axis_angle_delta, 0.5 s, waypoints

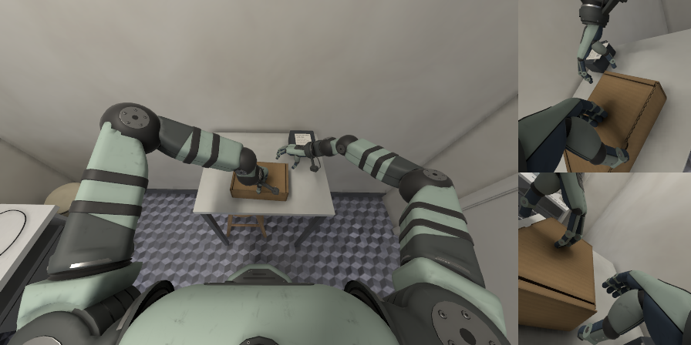R 590 -117 81, 1 29 -96, 51 82 25, 68, tips 13 -1 104, 18 80 105, 3 80 105, -10 80 102. L 468 -10 92, -10 2 -99, -95 31 10, 59, tips 12 -4 105, 17 -75 105, 3 -77 105, -10 -76 102. Base. Head 0 56. Camera 127 -1 687, 56 0 -83, 0 -100 0

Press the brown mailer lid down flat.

right position: 0.0 -0.2 1.4; gripper: 6.8; thumb: 0.0 0.0 0.0; index: 0.1 0.0 0.0; middle: 0.0 0.0 0.0; ring: 0.0 0.0 0.0
left position: -0.1 0.0 -0.2; rotation: 0.01 1.00 -0.01 1.3; gripper: 6.0; thumb: 0.0 0.1 0.0; index: 0.0 0.0 0.0; middle: 0.1 0.2 0.1; ring: 0.0 0.0 0.0
base: 0.0 0.0 0.0
